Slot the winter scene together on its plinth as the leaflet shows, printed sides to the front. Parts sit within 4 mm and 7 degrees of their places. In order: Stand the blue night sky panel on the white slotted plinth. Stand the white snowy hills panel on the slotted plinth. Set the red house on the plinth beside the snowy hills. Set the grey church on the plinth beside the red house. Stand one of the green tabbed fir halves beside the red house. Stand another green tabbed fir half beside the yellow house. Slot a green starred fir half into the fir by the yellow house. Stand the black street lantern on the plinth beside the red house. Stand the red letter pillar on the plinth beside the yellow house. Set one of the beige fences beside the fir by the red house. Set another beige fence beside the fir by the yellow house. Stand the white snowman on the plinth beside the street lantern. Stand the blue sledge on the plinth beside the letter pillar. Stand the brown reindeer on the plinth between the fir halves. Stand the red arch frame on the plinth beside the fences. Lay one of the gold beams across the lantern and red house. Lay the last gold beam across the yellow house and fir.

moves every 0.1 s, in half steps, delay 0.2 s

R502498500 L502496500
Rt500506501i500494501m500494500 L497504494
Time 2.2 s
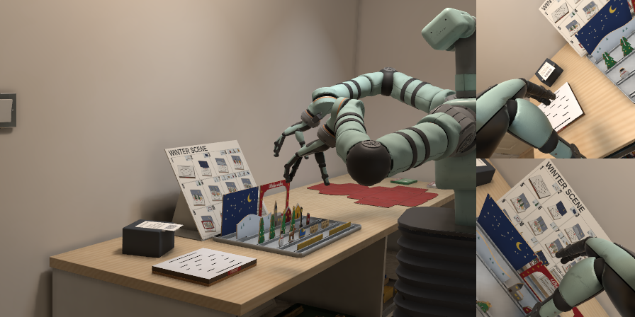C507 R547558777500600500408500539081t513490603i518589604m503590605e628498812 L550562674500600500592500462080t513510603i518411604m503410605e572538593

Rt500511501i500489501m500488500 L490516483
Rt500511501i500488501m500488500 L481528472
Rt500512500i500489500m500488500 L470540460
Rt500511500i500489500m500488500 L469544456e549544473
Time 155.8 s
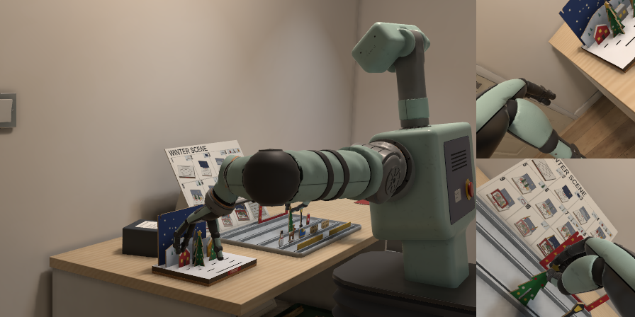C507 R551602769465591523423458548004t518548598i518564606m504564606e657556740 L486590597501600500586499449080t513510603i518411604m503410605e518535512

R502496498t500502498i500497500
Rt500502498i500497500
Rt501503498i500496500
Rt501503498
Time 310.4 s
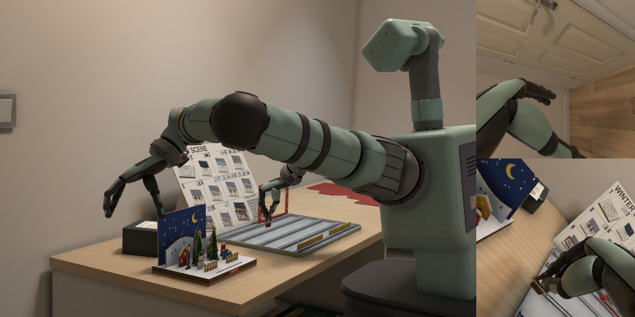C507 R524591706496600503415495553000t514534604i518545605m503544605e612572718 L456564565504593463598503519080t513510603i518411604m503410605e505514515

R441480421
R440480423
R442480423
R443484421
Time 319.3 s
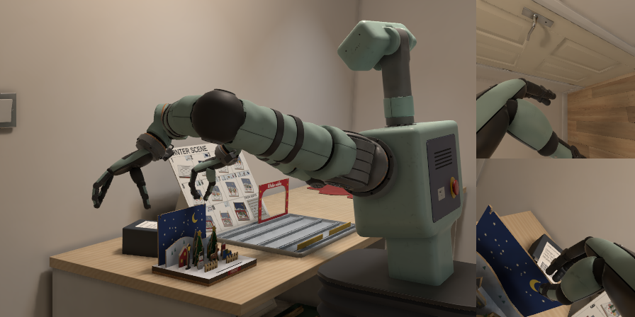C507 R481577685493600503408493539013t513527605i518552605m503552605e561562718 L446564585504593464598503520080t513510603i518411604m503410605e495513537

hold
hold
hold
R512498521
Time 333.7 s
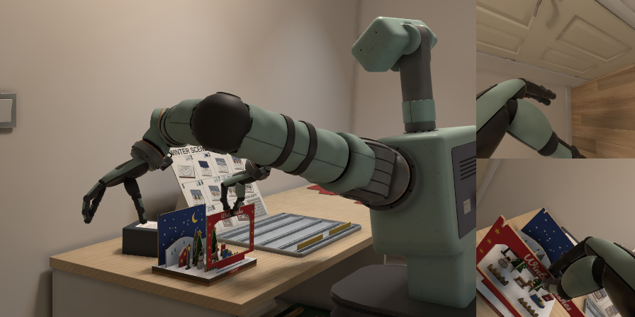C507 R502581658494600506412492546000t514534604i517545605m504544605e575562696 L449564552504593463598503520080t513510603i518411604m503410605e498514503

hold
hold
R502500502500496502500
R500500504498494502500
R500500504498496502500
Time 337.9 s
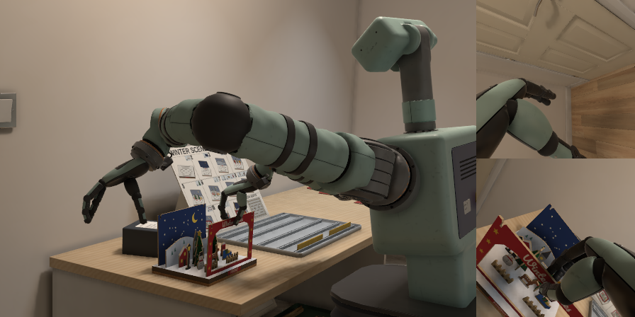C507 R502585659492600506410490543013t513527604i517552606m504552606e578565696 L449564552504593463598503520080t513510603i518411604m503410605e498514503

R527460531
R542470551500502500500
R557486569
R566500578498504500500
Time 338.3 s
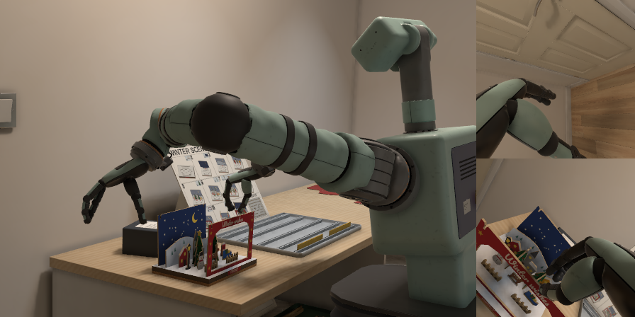C507 R507578665492599506411490544013t513527604i517552606m503552606e583561702 L449564552504593463598503520080t513510603i518411604m503410605e498514503

R567508582e592508537
R567514582498504498500e597510529
R567522580498506498500
R566530578500506498500
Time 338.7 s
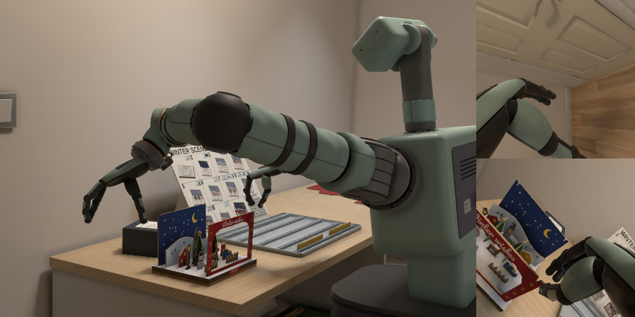C507 R521579683492600504412491546013t513527604i517552606m503552606e603562711 L449564553504593463598503520080t513510603i518411604m503410605e498514503

R562536575500504498500
R560540575498504498500
R562542573498506498500
R562542573e584498491
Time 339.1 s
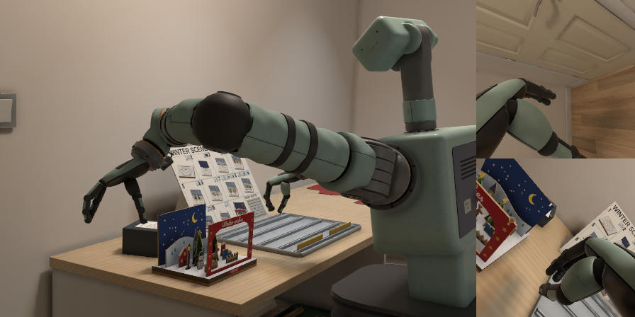C507 R535588700493600504413492549013t513527604i517552606m503552606e626562713 L449564553504593463598503520080t513510603i518411604m503410605e498514503

R560540573500504498500e578496489
R562540575500504498500e570490486
R562538575500504498500
R559540569500504498500
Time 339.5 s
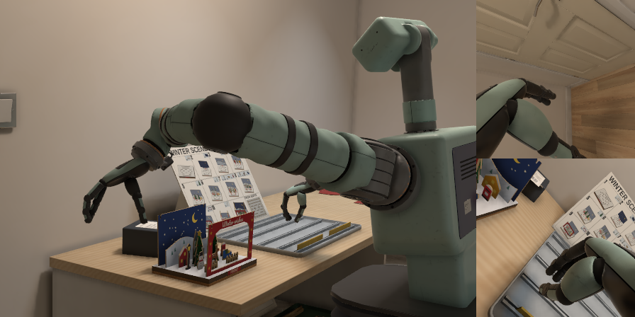C507 R548597717495600503415494552013t513527604i517552606m503552606e645560711 L449563553504593463598503520080t513510603i518411604m503410605e498514504

R550540558
R535536542500502500500
R520532522
R509522507
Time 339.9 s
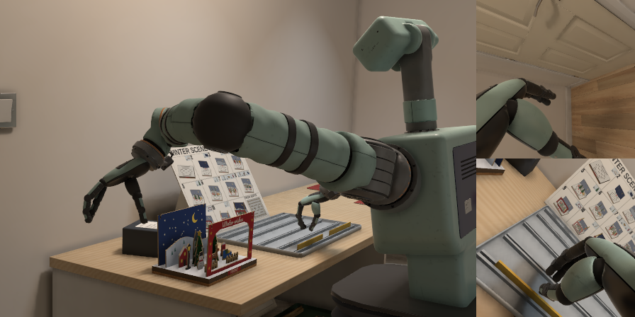C507 R558606730495600502415495553013t513527604i517552606m503552606e654559708 L449563553504593463598503520080t513510603i518411604m503410605e498514504

R504508500
hold
hold
hold
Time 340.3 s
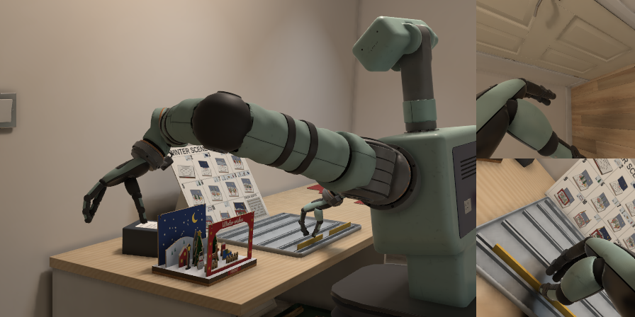C507 R560610731495600503416495554013t513527604i517552606m503552606e655560707 L449564553504593463598503520080t513510603i518411604m503410605e498514504

hold
R500496498
R498496496
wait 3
R504500500
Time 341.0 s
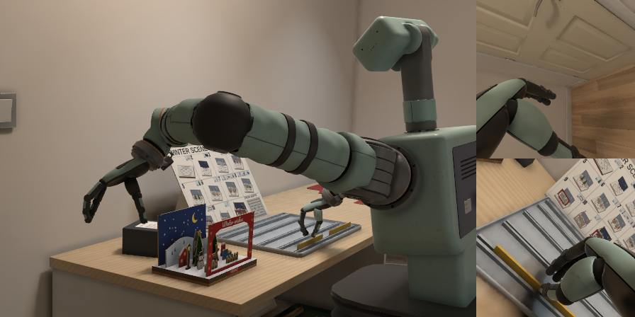C507 R559610731495600503416495554013t513527604i517552606m503552606e654560707 L449564553504593463598503520080t513510603i518411604m503410605e498514504

R508502501500498500500
R506504501
R504506500
R502510498
R500514498
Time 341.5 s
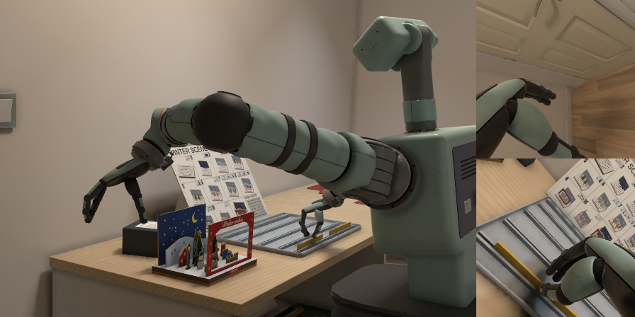C507 R560611731495600503415495553013t513527604i517552606m503552606e655560707 L449564553504593463598503520080t513510603i518411604m503410605e498514504

R500516498
R502514498
R502508498
R502500498
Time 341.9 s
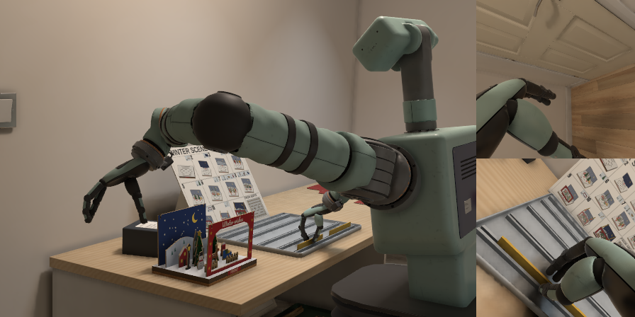C507 R560615731495600502415495553013t513527604i517552606m503552606e655563706 L449564553504593463598503520080t513510603i518411604m503410605e498514504

hold
hold
Rt500503500i500496500m500496500
Rt500505500i500494500m500494500
Rt500505500i500494500m500494500
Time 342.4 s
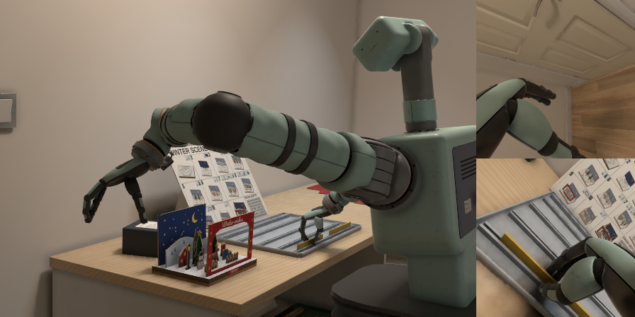C507 R560615731495600503415495553013t513527604i517552606m503552606e655564706 L449564553504593463598503520080t513510603i518411604m503410605e498514504

Rt500505500i500493500m500494500
Rt500505500m500494500
Rt500505500i500496499m500499499
Rt500504498i500495498m501497498
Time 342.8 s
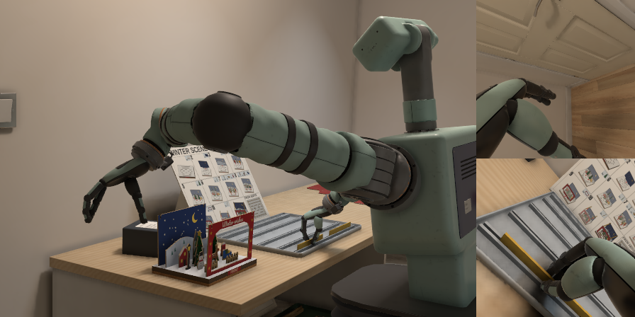C507 R560615731495600503415495553001t513532605i518545606m503546606e655564706 L449564553504593463598503520080t513510603i518411604m503410605e498514504

Rt501508496i499493497m501496497
Rt501512495i499491496m501495498
Rm500496498
hold
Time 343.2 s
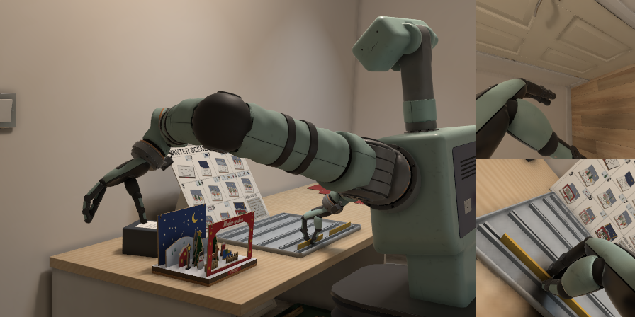C507 R560615731495600503415495553000t513533604i518544606m504545605e655564706 L449564553504593463598503520080t513510603i518411604m503410605e498514504

hold
Rt502511496i500493498
hold
Ri499493497
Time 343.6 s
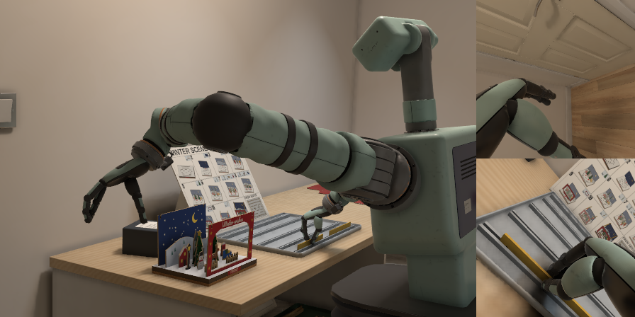C507 R560615731495600503415495553000t513533604i518544606m503544605e655564706 L449564553504593463598503520080t513510603i518411604m503410605e498514504

hold
hold
Rt501511496i500494498
hold
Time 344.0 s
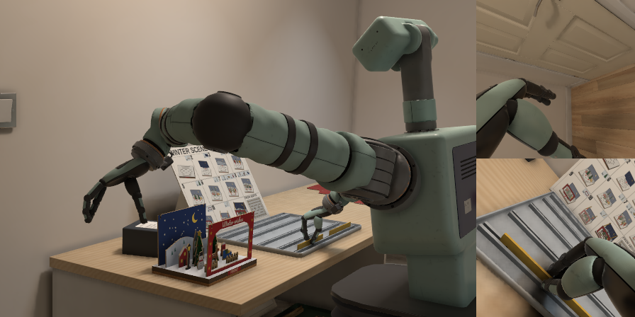C507 R560615731495600503415495553000t513533604i517544606m503545605e655564706 L449564553504593463598503520080t513510603i518411604m503410605e498514504

hold
hold
R502490498
R502482498
R500472498
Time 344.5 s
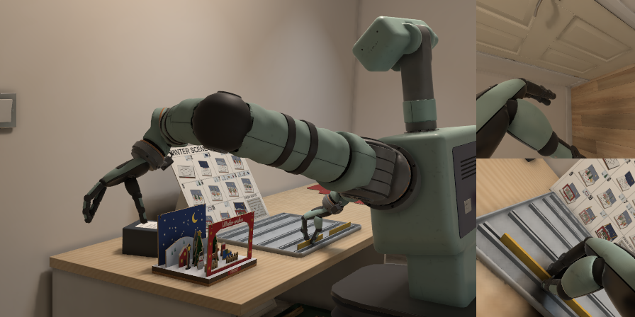C507 R560615731495600503415495553000t513533604i518544606m503545605e655563706 L449564553504593463598503520080t513510603i518411604m503410605e498514504

R500468498
R502478498
hold
hold
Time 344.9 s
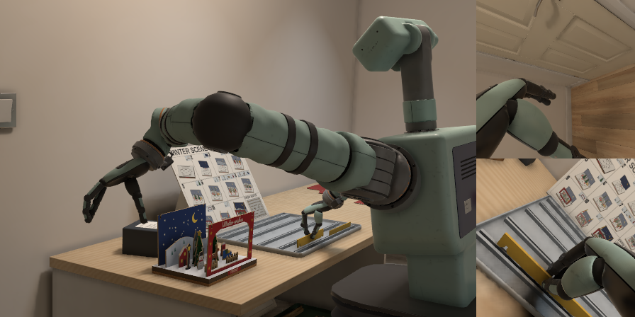C507 R560610731495600503415495553000t513533604i518544606m503545605e655560707 L449563553504593463598503520080t513510603i518411604m503410605e498514504

hold
R495478493500498500500
R484458482500496500500
R464450464500488500500
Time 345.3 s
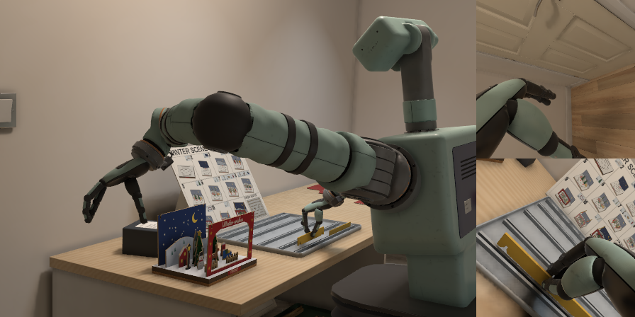C507 R560609731496600502415495553000t513533604i518544606m503545605e655560707 L449564553504593463598503520080t513510603i518411604m503410605e498514504

R446448446500480500500
R437450436500474500500
R435452434500468500500
R435450432498466502500e434512515
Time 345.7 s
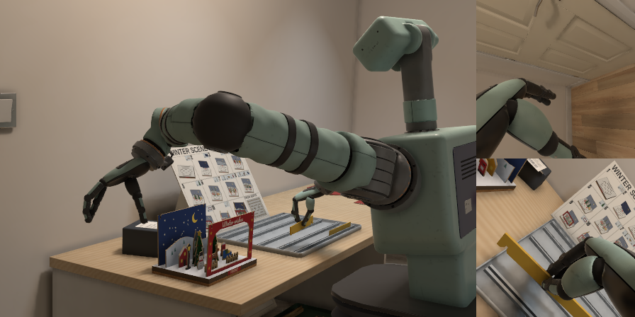C507 R549598720496600502409495540000t513533604i518544606m503545605e646557711 L449564553504593463598503520080t513510603i518411604m503410605e498514504

R437450434498464502500e428514512
R439452439498462502500
R440454441498462502500
R444454443498464502500
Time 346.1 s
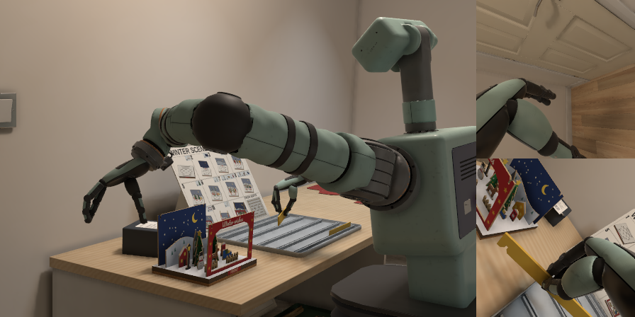C507 R534588706495600500401495514000t513533604i518544606m503545605e631559714 L449564553504593463598503520080t513510603i518411604m503410605e498514504

R446456444498464502500
R446460446500464502500
R446464446500464502500
R448474446498464500500
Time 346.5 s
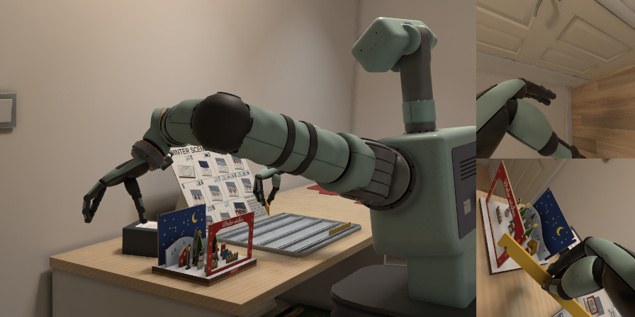C507 R521579693495600498401495486000t513533604i518544606m503545605e615558714 L449564553504593463598503520080t513510603i518411604m503410605e498514503

R448482446498464500500
R448488448500464502500e423512473
R446492448500464502500
R444494443500464502500
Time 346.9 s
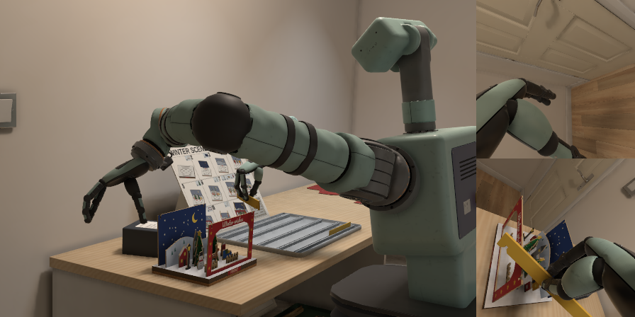C507 R509575682496600496409495459000t513533604i518544606m503545605e598558710 L449564553504593463598503520080t513510603i518411604m503410605e498514503

R444494441500464502500
R440494441500464502500
R437496438498464502500
R433496434498466502500
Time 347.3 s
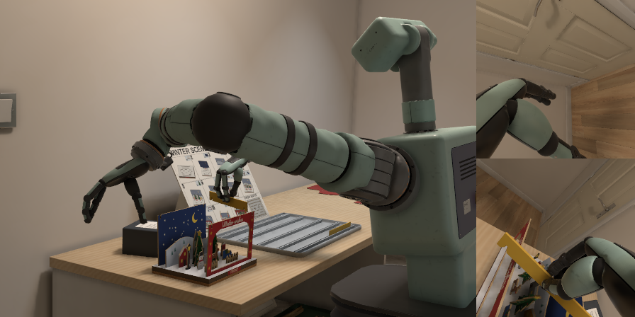C507 R496575669497600494424494435000t513533604i518544606m503545605e580558701 L449564553504593463598503520080t513510603i518411604m503410605e498514503

R431494432500468502500
R435496434500472502500
R446502444500478502500
R464510462502488504500
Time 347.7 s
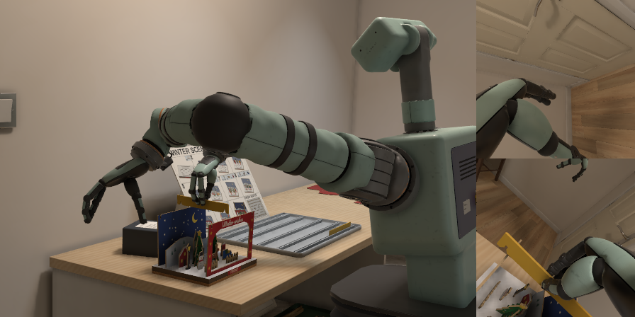C507 R480574654499600492443493418000t513533604i518544606m503545605e561552685 L449564552504593463598503520080t513510603i518411604m503410605e498514503

R482512480502494504500
R495508493
hold
hold
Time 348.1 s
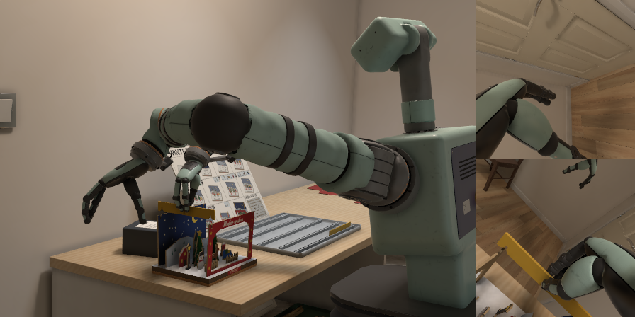C507 R474577648499600493449493414000t513533604i518544606m503545605e556550677 L449564552504593463598503520080t513510603i518411604m503410605e498514503

hold
hold
hold
R506496503
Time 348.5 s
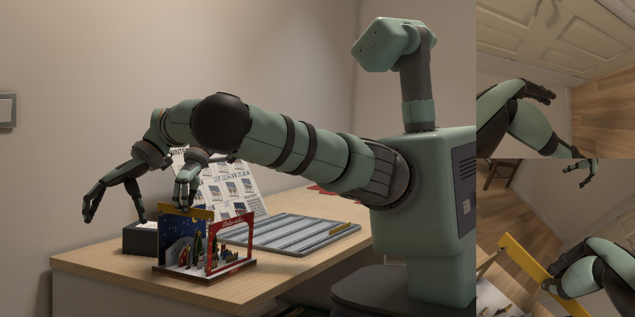C507 R474577648498600493449493414000t513533604i518544606m503545605e556550677 L449564552504593463598503520080t513510603i518411604m503410605e498514503

R507496505
R506496503
hold
hold
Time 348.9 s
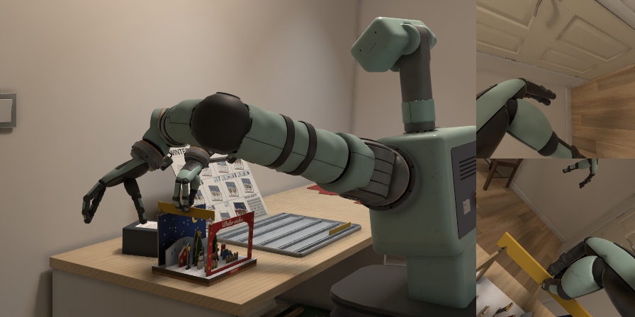C507 R474577648498600493449493414000t513533604i518544606m503545605e556550677 L449564552504593463598503520080t513510603i518411604m503410605e498514503

R502498502496500500500
R500500504494500501500
R500502504492500503500
R502502504492500503500
R502506502494500499500
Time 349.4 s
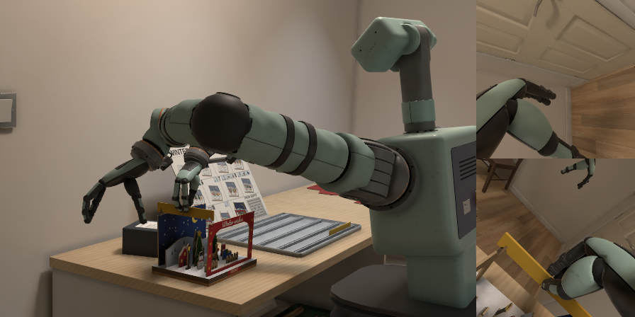C507 R474578649498599490449490415000t513533604i518544606m503545605e556551677 L449564552504593463598503520080t513510603i518411604m503410605e498514503

R502510500
R502510500498500498500
R504508500
R504506500500500498500
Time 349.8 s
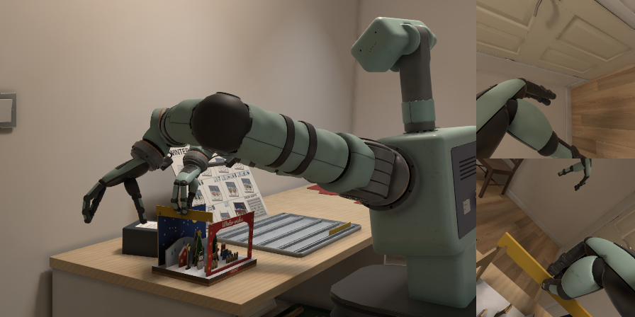C507 R473580649498599486449487415000t513533604i518544606m503545605e555552675 L449564552504593463598503520080t513510603i518411604m503410605e498514503

R506504501498500496500
R508500499
R511498495
R513498495
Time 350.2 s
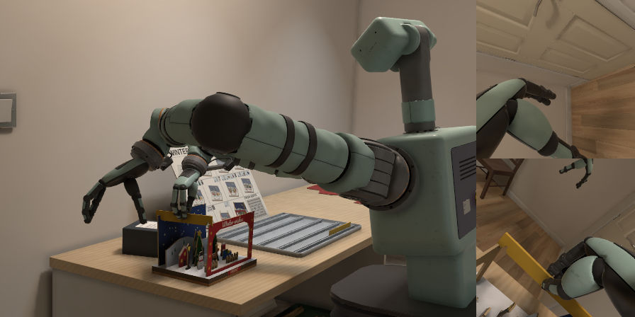C507 R473582649501599485449487415000t513533604i518544606m503545605e555552675 L449564552504593463598503520080t513510603i518411604m503410605e498514503

R513498495502500502500
R510498497502500504500
R508500499502500504500
R506502499503500506500
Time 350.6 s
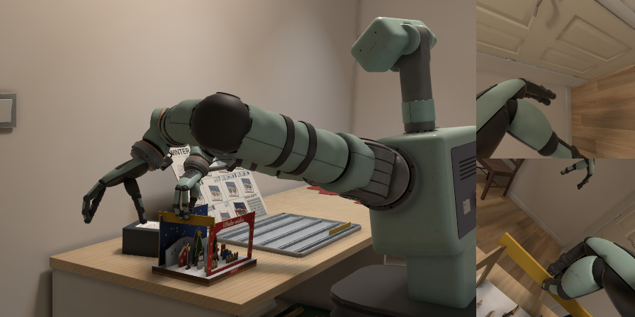C507 R475582648500599486449487415000t513533604i518544606m503545605e557554677 L449564552504593463598503520080t513510603i518411604m503410605e498514503

R506502499503500506500
hold
hold
hold
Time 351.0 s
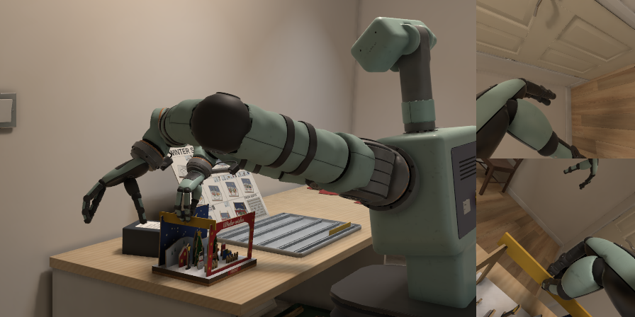C507 R476583648496599488449487415000t513533604i518544606m503545605e558557678 L449564552504593463598503520080t513510603i518411604m503410605e498514503

R502498500502500502500
R502500502
R502502504
R502502502
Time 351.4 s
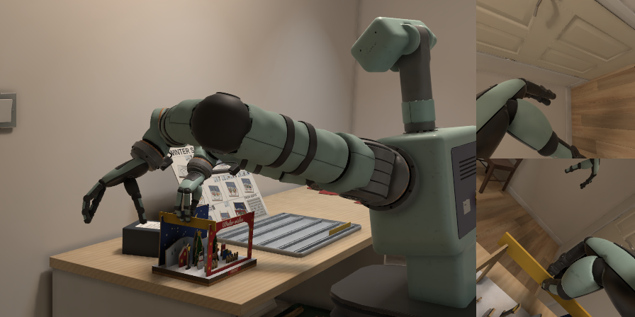C507 R475583648495599488449487415000t513533604i518544606m503545605e558557678 L449564552504593463598503520080t513510603i518411604m503410605e498514503

R502500502
hold
hold
hold
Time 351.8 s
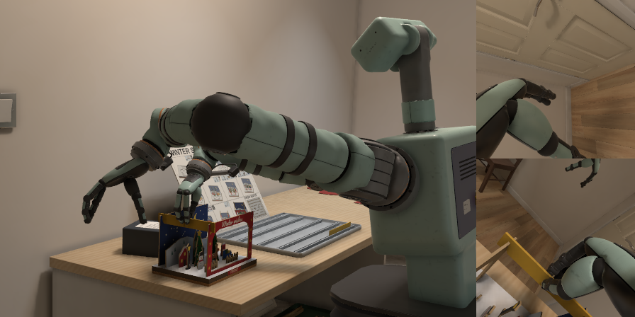C507 R475584648495599488449487415000t513533604i518544606m503545605e558557678 L449564552504593463598503520080t513510603i518411604m503410605e498514503

Rt501505498i500497499m500498499
Rt500501500i500499500m500499500
Rt500499500i500501500m500501500
R504496500t500498500i500501500m500502500
Rt500498500i500502500m500503500
Rt500497500i500503500m500503500
Rt500495500i499507499m500505500
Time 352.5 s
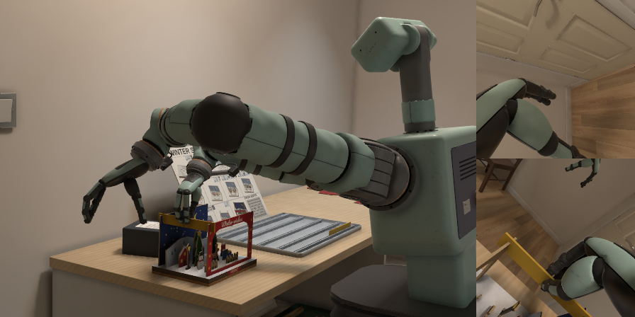C507 R475584648495599488449487415002t513531604i519546606m503546606e558557678 L449564552504593463598503520080t513510603i518411604m503410605e498514503

Rt500496500i499506499
hold
Ri500501500
R504486500
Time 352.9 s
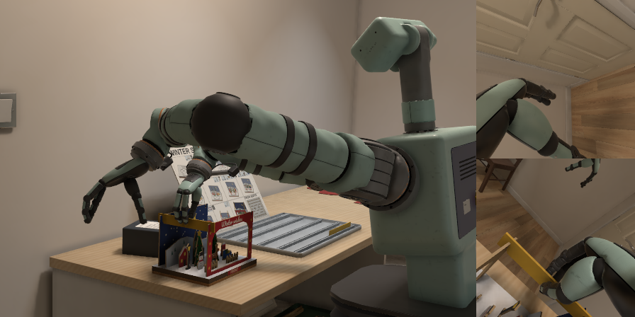C507 R475584648495599488449487415012t513527604i518552605m503551606e558557678 L449564552504593463598503520080t513510603i518411604m503410605e498514503

R506468503
R515460512500502502500
R527464525500506500500
R543478545500510500500
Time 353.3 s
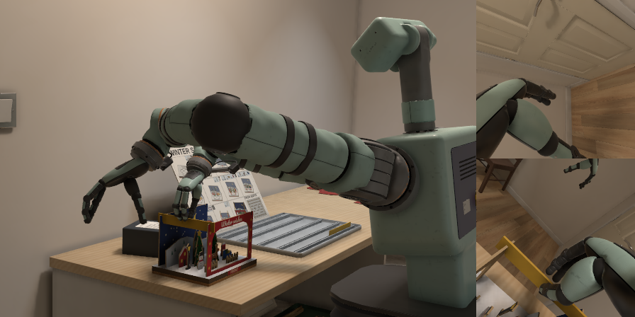C507 R475580649495599488449487415013t513527604i518552605m503552606e559555680 L449564552504593463598503520080t513510603i518411604m503410605e498514503

R559494563500514500500
R568506574498518498500
R570512576498520498500
R572516577500522498500
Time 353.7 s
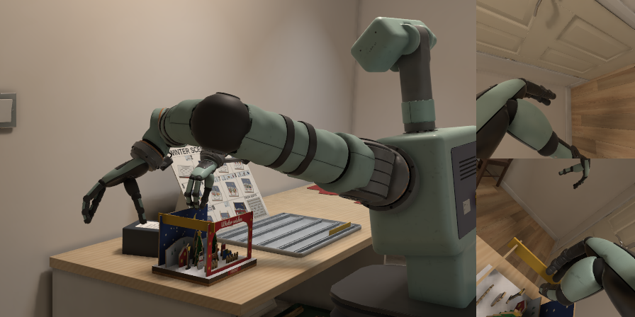C507 R485577660493599489441487420013t513527604i518552605m503552606e571559693 L449564552504593463598503520080t513510603i518411604m503410605e498514503

R572518575500524498500
R572518575500526498500
R570516576500528498500
R570516576500528496500
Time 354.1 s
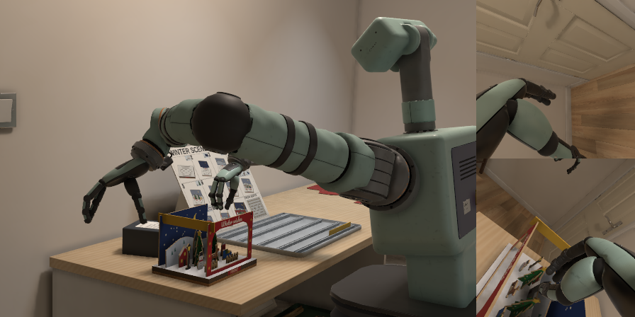C507 R500581676492599491428488432013t513527604i518552605m503552606e590564705 L449564552504593463598503520080t513510603i518411604m503410605e498514503

R570518576500530496500
R570518576500532498500e585508518
R570516574500532498500e581506511
R570516574500532496500
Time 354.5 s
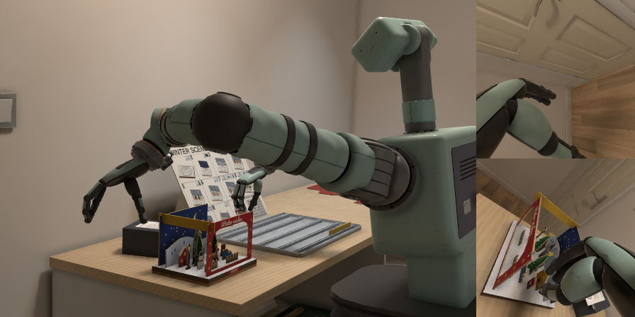C507 R515585694491599493414489450013t513527604i518552605m503552606e610566711 L449564553504593463598503520080t513510603i518411604m503410605e498514503

R568518574500532496500
R568518572500534498500
R568516574502534498500
R568516574502532498500
